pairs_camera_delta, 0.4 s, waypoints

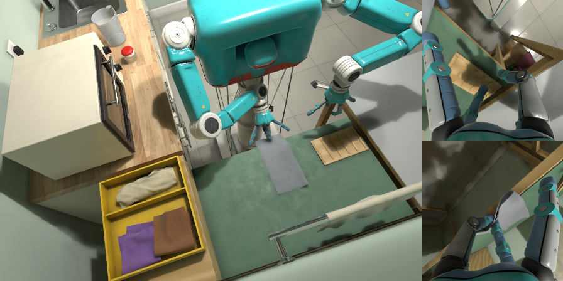R 257 -10 1115, 33 89 31, 14 28 -95, 0, tips 0 -8 125, 90 0 113, 0 3 127, -89 0 115. L 484 -129 1021, 15 50 85, -26 -82 52, 28, tips 0 21 123, 96 0 109, 0 -21 123, -93 0 112. Base. Camera 1773, -14 -46 -88

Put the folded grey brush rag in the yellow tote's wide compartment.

R: position x=+0 y=-1 z=-4 rotation rx=+0.5 ry=-0.2 rz=+0.0 thumb thumb_x=+0 thumb_y=+23 thumb_z=-15 index index_x=-9 index_y=+0 index_z=+6 middle middle_x=+0 middle_y=-33 middle_z=-23 ring ring_x=+6 ring_y=+0 ring_z=+4 | L: grip=-1 thumb thumb_x=+0 thumb_y=-1 thumb_z=+0 index index_x=-1 index_y=+0 index_z=+0 middle middle_x=+0 middle_y=+0 middle_z=+0 ring ring_x=-3 ring_y=+0 ring_z=-4 | base forward=+0 left=+0 turn_left=+0.0
